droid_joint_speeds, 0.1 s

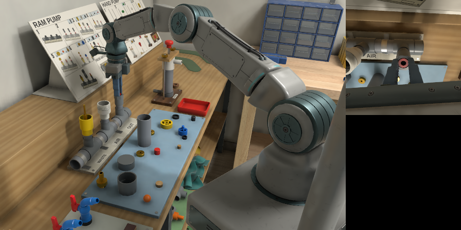R joints 1 64 11 47 -11 69 -32, 757 39 934, 0 0 -100, 64 -76 0, 18. Torso joints 564. Base. Camera -204 589 1433, 67 -57 -48, -64 -77 4

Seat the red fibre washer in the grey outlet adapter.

[0.02, -0.05, 0.00, 0.05, 0.00, -0.01, -0.01, 1.00, -0.001, 0.000, 0.000, 0.00]
